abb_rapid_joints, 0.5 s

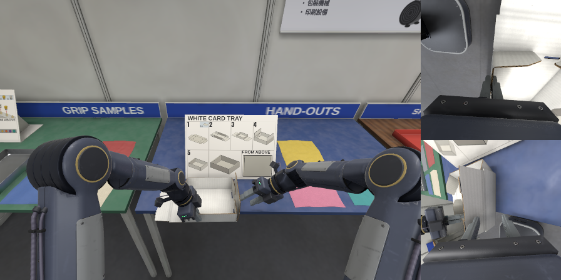R joints 11 40 1 94 28 46 -34, 518 -143 874, 10 64 -76, 8 -77 -64, 50. L joints -14 45 -4 101 6 34 96, 470 46 833, 0 -34 -94, 100 1 0, 2. Torso joints 484. Base. Camera 60 -1 1511, 80 0 -61, 0 -100 0
T_ROB_R: MoveAbsJ [11.0,40.3,1.4,94.4,28.0,46.5,-33.6], vmax, fine, tool0;
T_ROB_R: g_MoveTo 50.1;
T_ROB_L: MoveAbsJ [-14.0,44.9,-4.4,100.9,5.7,34.0,96.4], vmax, fine, tool0;
T_ROB_L: g_MoveTo 2.2;
Set_torso [483.8];
Set_base [0.0,0.0,0.0];

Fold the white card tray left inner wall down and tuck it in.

T_ROB_R: MoveAbsJ [8.1,40.9,0.2,92.3,27.1,48.1,-28.9], vmax, fine, tool0;
T_ROB_R: g_MoveTo 50.3;
T_ROB_L: MoveAbsJ [-13.9,45.1,-4.3,100.7,5.6,34.4,96.2], vmax, fine, tool0;
T_ROB_L: g_MoveTo 0.0;
Set_base [-0.1,0.0,0.0];
